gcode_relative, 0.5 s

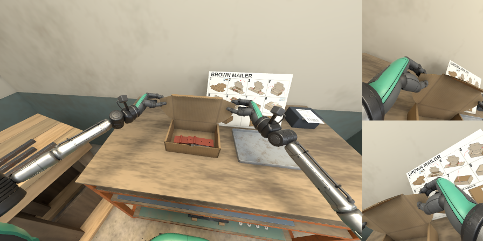R 622 -148 186, 45 86 -26, 89 -39 24, 10, tips 15 34 124, 23 60 125, 6 58 125, -10 40 66, -21 39 60. L 635 167 186, 37 -89 -26, -92 -31 -24, 6, tips 15 -36 125, 24 -56 126, 6 -58 125, -9 -40 66, -21 -39 60. Base. Head 7 34. Camera 148 11 511, 74 11 -67, 13 -99 -2

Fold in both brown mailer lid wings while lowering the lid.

T1 G91 G1 X0.0 Y0.0 Z0.0 A0.0 B0.0 C0.0 S0.0
T1 M100 (thumb) 0.1 4.6 0.1
T1 M100 (index) 0.1 -5.9 0.1
T1 M100 (middle) 0.0 -4.6 0.1
T2 G91 G1 X0.0 Y0.0 Z0.0 A0.0 B0.0 C0.0 S0.0
T2 M100 (thumb) 0.4 -7.5 -1.9
T2 M100 (index) -0.3 4.8 -1.1
T2 M100 (middle) 0.0 3.7 -0.4
